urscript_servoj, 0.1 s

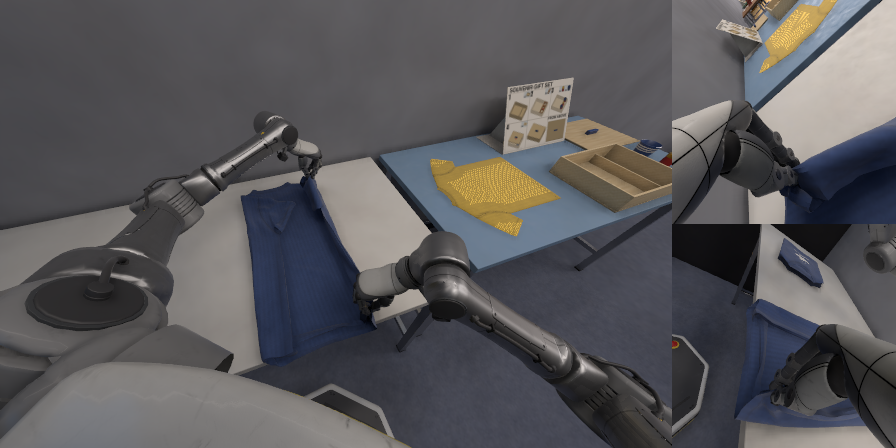R joints 37 28 -56 134 63 -81 -14, 367 40 90, 0 0 -100, -28 96 0, 0, tips 18 45 135, 25 56 136, 9 55 137, -11 52 132. L joints 42 52 -29 83 70 -64 -24, 749 383 127, 10 9 -99, -71 70 -1, 0, tips 17 -40 135, 26 -53 135, 9 -55 135, -11 -51 132. Torso joints 745. Base. Head 22 48. Camera 129 31 642, 62 25 -75, 38 -93 0
servoj([0.6446, 0.4872, -0.9739, 2.3405, 1.0955, -1.4204, -0.2367]) # right
rq_move(255) # right
set_thumb([0.018, 0.045, 0.135]) # right
set_index([0.025, 0.056, 0.136]) # right
set_middle([0.009, 0.055, 0.137]) # right
set_ring([-0.011, 0.052, 0.132]) # right
servoj([0.7377, 0.9082, -0.5035, 1.4512, 1.2275, -1.1175, -0.4143]) # left
rq_move(255) # left
set_thumb([0.017, -0.040, 0.135]) # left
set_index([0.026, -0.053, 0.135]) # left
set_middle([0.009, -0.055, 0.135]) # left
set_ring([-0.011, -0.051, 0.132]) # left
set_torso([0.745])
set_base([0.000, 0.000, 0.0000])
set_head([0.3849, 0.8366])

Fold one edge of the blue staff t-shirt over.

servoj([0.6285, 0.4573, -1.0030, 2.3485, 1.0328, -1.4223, -0.1850]) # right
set_thumb([0.023, 0.085, 0.112]) # right
set_index([0.020, 0.034, 0.125]) # right
set_middle([0.005, 0.039, 0.128]) # right
servoj([0.6922, 0.9405, -0.4775, 1.4696, 1.2621, -1.1192, -0.4184]) # left
set_thumb([0.023, -0.083, 0.113]) # left
set_index([0.018, -0.030, 0.124]) # left
set_middle([0.006, -0.043, 0.129]) # left
set_base([0.000, 0.000, -0.0001])
